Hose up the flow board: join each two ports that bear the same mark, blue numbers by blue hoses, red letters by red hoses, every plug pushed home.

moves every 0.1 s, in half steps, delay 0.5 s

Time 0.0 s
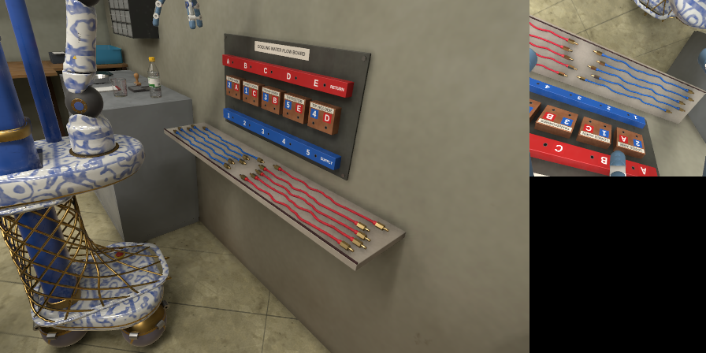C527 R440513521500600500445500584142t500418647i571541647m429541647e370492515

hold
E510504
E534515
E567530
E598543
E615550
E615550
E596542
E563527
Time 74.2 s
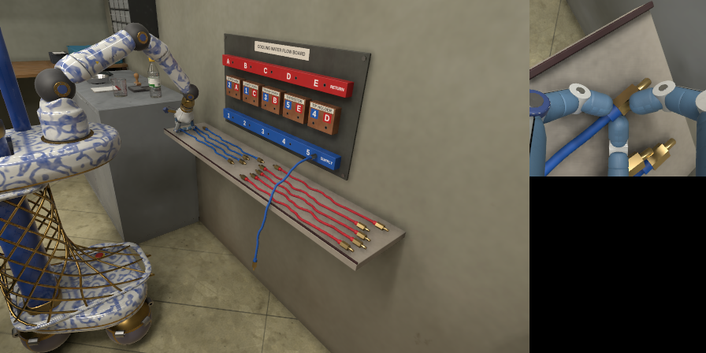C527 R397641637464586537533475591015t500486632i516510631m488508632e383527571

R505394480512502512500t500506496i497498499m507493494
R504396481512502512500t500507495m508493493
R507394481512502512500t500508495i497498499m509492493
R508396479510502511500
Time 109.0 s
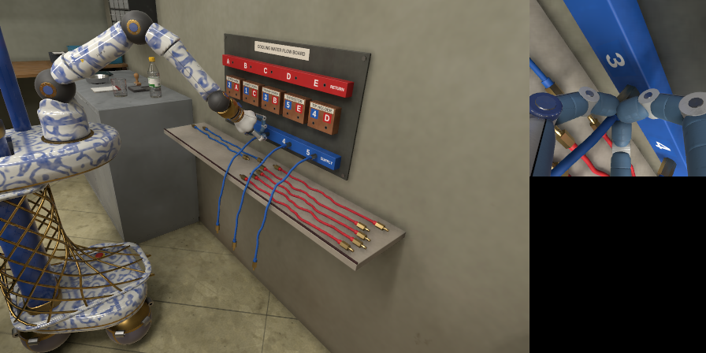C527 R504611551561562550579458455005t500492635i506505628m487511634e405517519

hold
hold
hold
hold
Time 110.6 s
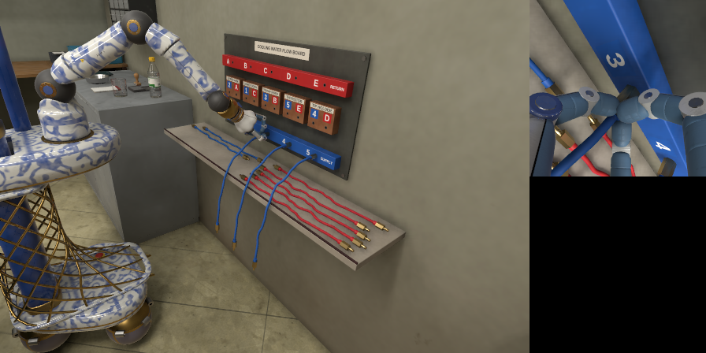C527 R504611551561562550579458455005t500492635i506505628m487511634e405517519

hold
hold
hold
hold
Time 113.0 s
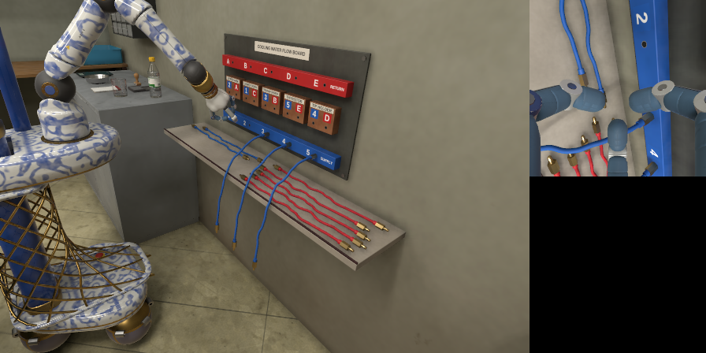C527 R469597560539576553590456496024t500480633i517510632m483510632e383494523

R437510584491476504500
R437508584493476505500
R438508582493476505500
R438512582491474504500e490510536
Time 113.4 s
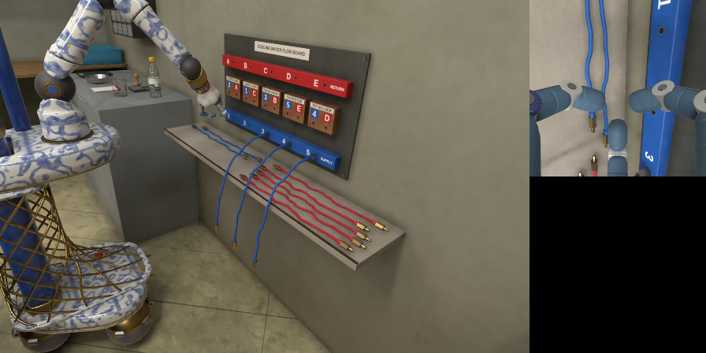C527 R454599578527581553590459516024t500480633i517510632m483510632e378493530

R440514583492474502500
R445518582494474503500
R451524583493472505500
R461532582493470505500
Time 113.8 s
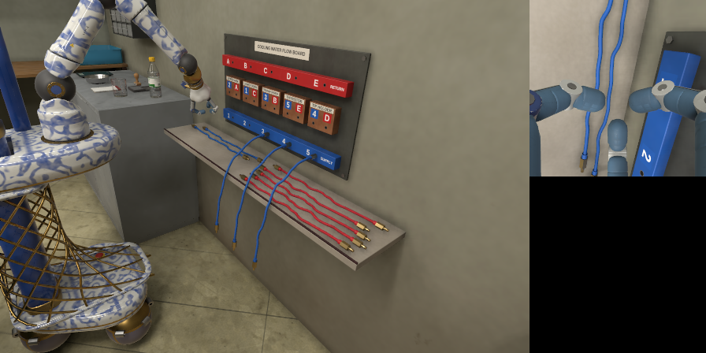C527 R439602596515585551586464535024t500480633i517510632m483510632e374494539

R467536580495468504500
R473542577497468505500
R480546574496468507500
R489550570497470505500e533574547
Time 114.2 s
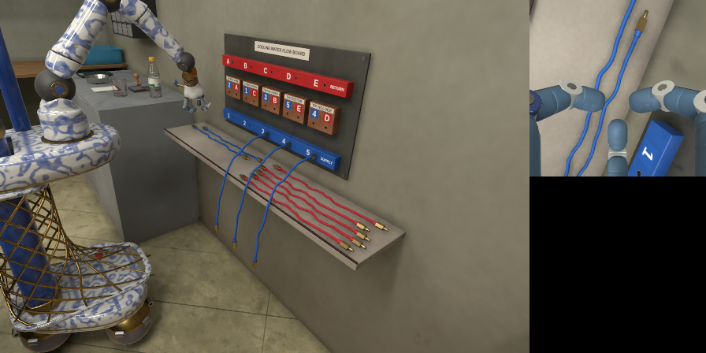C527 R428605612505588548579468552024t500480633i517510632m483510632e373496546

R493548563500472504500e528576544
R498536547500478504500e513566540
R498526531501486503500e507548527
R499514513502494501500
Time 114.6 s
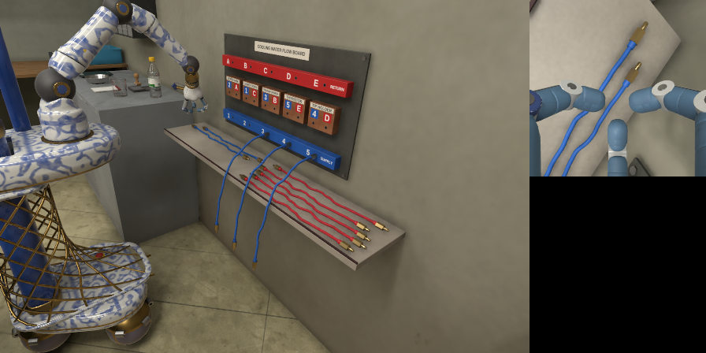C527 R419613629490590543566473570024t500480633i517510632m483510632e376507559

hold
hold
R494512510498498499500
R488528521495494497500
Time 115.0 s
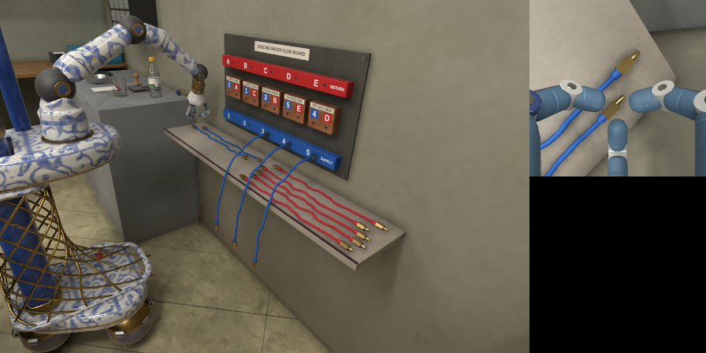C527 R417623642478590537551478583024t500480633i517510632m483510632e381523570

R480540530493490496500e482542536
R478546533492490493500e478550541
R480548530494492494500e484550532
R485542521496494495500
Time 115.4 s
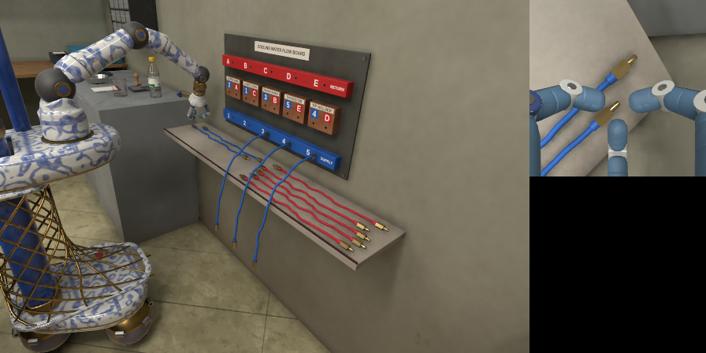C527 R417625644476590537548478585024t500480633i517510632m483510632e382528572

R489530507499496497500
R488520497502496501500
R485510489503496502500
R482504483503496502500
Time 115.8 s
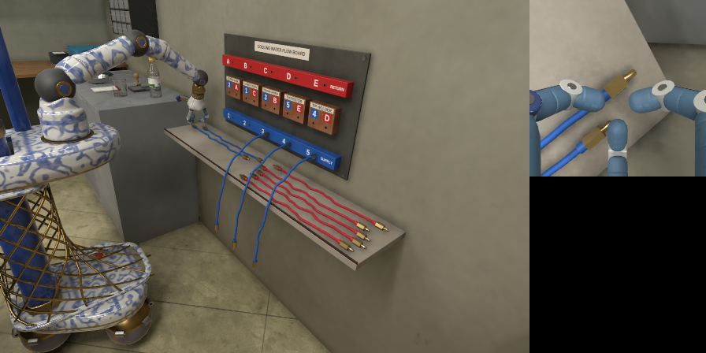C527 R412634650477593530542481589024t500480633i517510632m483510632e378538579

R481500482504496505500
R485500482506496506500
R498496483509494508500
R510496483512492512500
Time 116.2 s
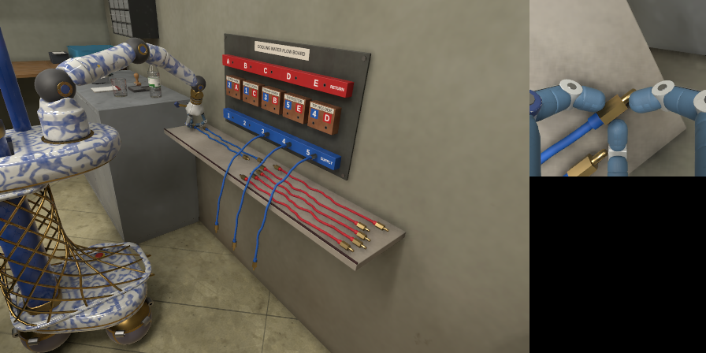C527 R410641651477593529538481591024t500480633i517510632m483510632e378540580

R513500486512494512500
R508506491509496508500
R503504495504498505500
hold
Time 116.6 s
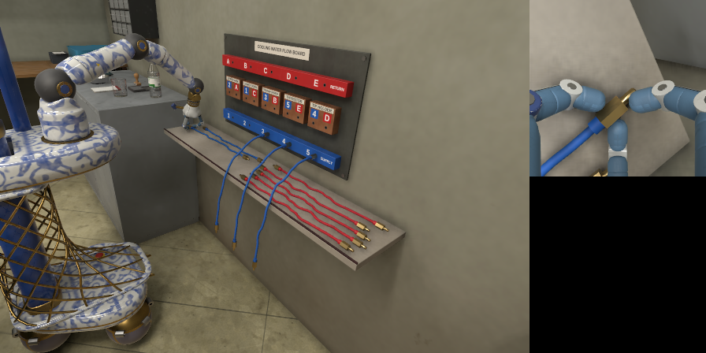C527 R406641648473591532536479591024t500480633i517510632m483510632e378536579

hold
R503502499500494500500t500503500m502499500
R505506499500490500500t500505500m504498500
R505508499500492500500t500505500
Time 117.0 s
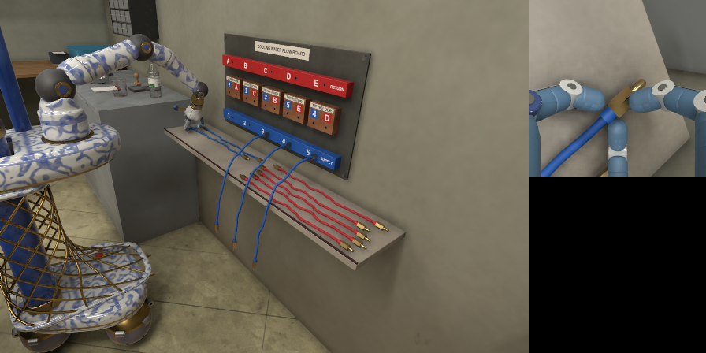C527 R408641646465586538534474590024t500480633i517510632m483510632e385538574

R501510498t500504500m504498500
Rt500504500i500500501m504498500
R500508500t500504500m499500500
Rt500500499i498499500m501499499
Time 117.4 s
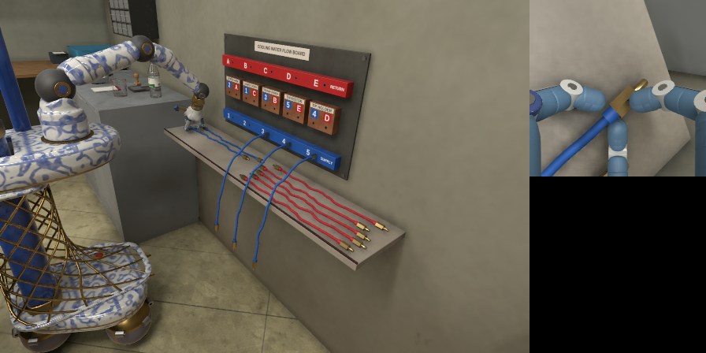C527 R408641645464586537532474591023t500480633i517510632m483510632e385539575

Rt500501498i494497498m504497497
Rm505496497
hold
R500504500m503497498
R500492500i497498500
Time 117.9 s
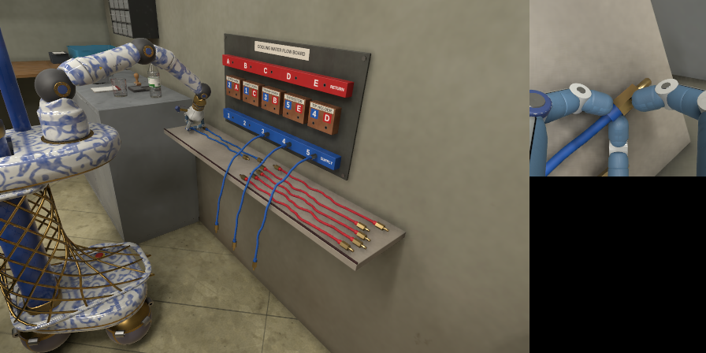C527 R409641645462585536529474592018t500487633i519511632m487508633e386540575

R499476497500504500500t500502499i498499500
R494446494502514501500t500503498i499499500m504497497e492442482
R491420492503522502500t500504498i498499500m505496497
R489402487505526503500t500505497i498499499m506496496
R488396486508524507500i497498499m506495496
R490394485509516508500t500506497m507494495
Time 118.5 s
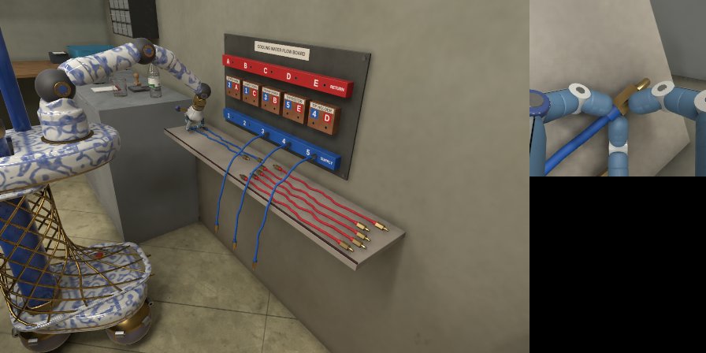C527 R409640645463585536530474592014t500486632i515509631m488507632e385538574

R495394485511508509500t500506496i496498498m507493494
R495394485512498512500t500507495m508493493e494450455
R496394484512492512500i496498499m509492493e500460456
R498394483513490510500i498498500
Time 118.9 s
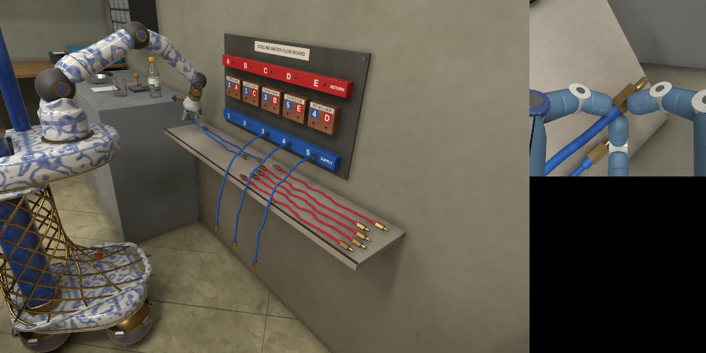C527 R407622644468583545545472585014t500486632i515508631m488508632e380519567

R499394481513490510500m509492492
R501396478513492510500
R505398473511492509500
R507398469509492508500t500508494i500499501m508491492
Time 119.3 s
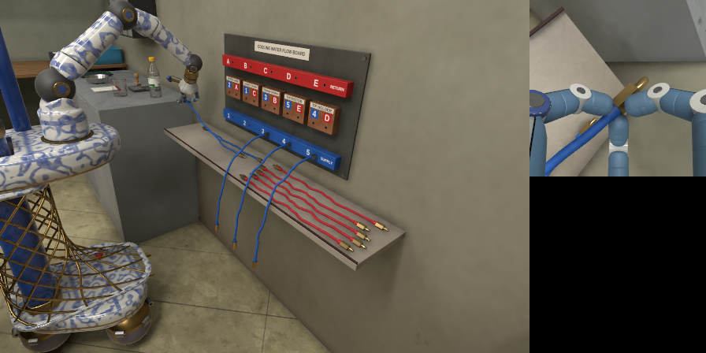C527 R405598640464577553550468580012t500487632i513507629m489508632e378506557

R509400466508494507500
R512402463506494506500
R513402461506494506500
R515402458504494505500i500500502m508490491
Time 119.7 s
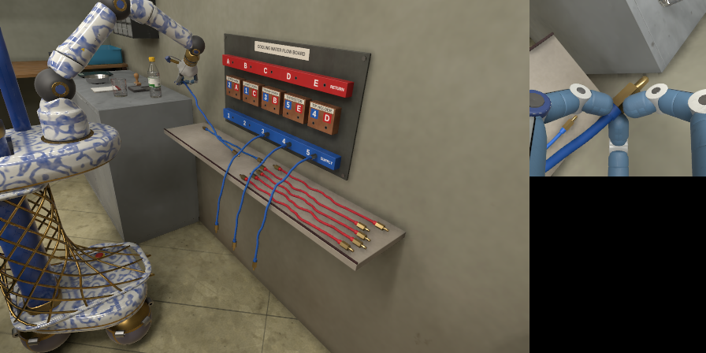C527 R405575636456569558548464580011t500487632i512507629m489507633e376499549

R514402457504494505500
R513406454504496505500
R513410450504496505500t500508495i495497497m511494492
R513420434504498505500
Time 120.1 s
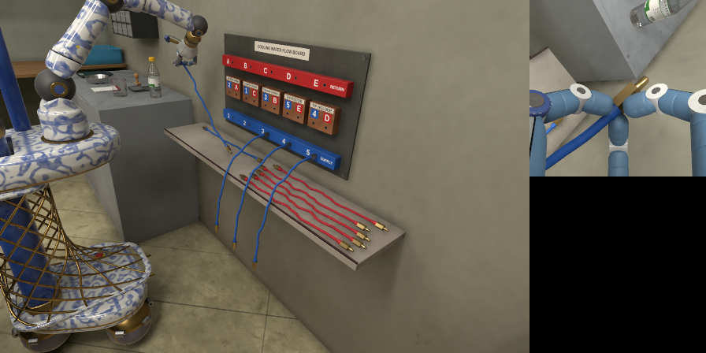C527 R407555629451564559546461580011t500487632i512507629m489507633e374496544

R511438418503504502500
R507462405500508500500
R503484395498510499500i499500502
R505502392497512498500
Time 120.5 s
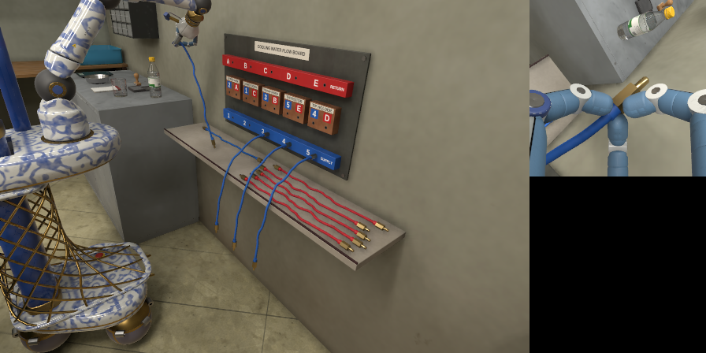C527 R411531618447560560544460580011t500486633i512507629m488507633e374493538

R507516393497514498500
R513534403494518499500
R522554415494524499500
R535574440494528499500
